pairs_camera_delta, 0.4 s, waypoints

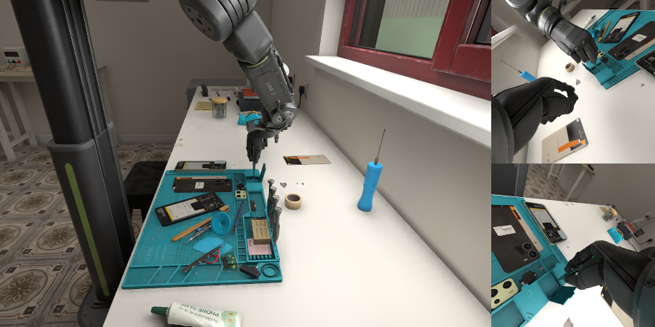R 26 -15 812, -5 91 41, -41 -39 82, 3, tips 12 32 104, 20 47 106, 5 48 105, -8 34 52, -18 34 47. L 100 -97 926, -8 89 45, -19 -46 87, 0, tips 28 -65 79, 24 -89 104, 5 -33 54, -8 -32 49, -18 -31 46. Base. Camera 1180, 2 -89 -45

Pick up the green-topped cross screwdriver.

R: position x=-1 y=-4 z=-5 rotation rx=-0.3 ry=-0.1 rz=-0.1 grip=-3 thumb thumb_x=+1 thumb_y=+5 thumb_z=-1 index index_x=+0 index_y=-2 index_z=+0 middle middle_x=+0 middle_y=-2 middle_z=-1 ring ring_x=+0 ring_y=-1 ring_z=+1 little little_x=+0 little_y=+0 little_z=+0 | L: position x=+0 y=+0 z=+0 rotation rx=+0.1 ry=+0.1 rz=+0.0 thumb thumb_x=+0 thumb_y=+0 thumb_z=+0 index index_x=+0 index_y=-3 index_z=-2 middle middle_x=+0 middle_y=+0 middle_z=+0 ring ring_x=+0 ring_y=+0 ring_z=+0 little little_x=+0 little_y=+0 little_z=+0 | base forward=+0 left=+0 turn_left=+0.0
